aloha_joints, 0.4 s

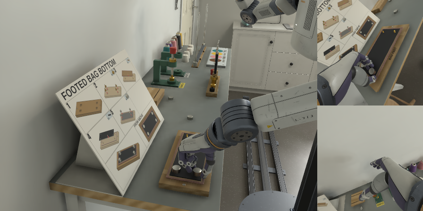R joints 39 63 4 116 -113 84 -91, 544 -362 459, 49 66 -57, 75 -65 -11, 96, tips 15 -12 123, 21 106 124, 4 106 125, -13 107 122, -28 104 102. L joints 57 77 -84 86 116 -36 -54, 504 434 43, 0 0 -100, -73 69 1, 25, tips 15 -27 125, 24 -67 126, 7 -67 126, -10 -40 66, -22 -40 59. Torso joints 782. Base. Camera 576 1036 515, 5 -90 -43, -100 -6 2
[0.998, 1.335, -1.461, 1.509, 2.030, -0.636, -0.947, 0.26, 0.015, -0.027, 0.125, 0.024, -0.067, 0.126, 0.007, -0.067, 0.126, -0.010, -0.040, 0.066, -0.022, -0.040, 0.059, 0.678, 1.108, 0.067, 2.033, -1.973, 1.465, -1.588, 1.00, 0.015, -0.012, 0.123, 0.021, 0.106, 0.124, 0.004, 0.106, 0.125, -0.013, 0.107, 0.122, -0.028, 0.104, 0.102, 0.782, 0.000, 0.000, 0.000]

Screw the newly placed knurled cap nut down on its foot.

[1.042, 1.396, -1.563, 1.700, 1.362, -0.428, 0.050, 0.26, 0.015, -0.027, 0.124, 0.024, -0.067, 0.126, 0.006, -0.067, 0.126, -0.010, -0.040, 0.065, -0.021, -0.039, 0.060, 0.680, 1.108, 0.065, 2.032, -1.974, 1.465, -1.588, 1.00, 0.015, -0.012, 0.123, 0.021, 0.106, 0.124, 0.004, 0.106, 0.125, -0.013, 0.107, 0.122, -0.028, 0.104, 0.102, 0.782, 0.000, 0.000, 0.000]
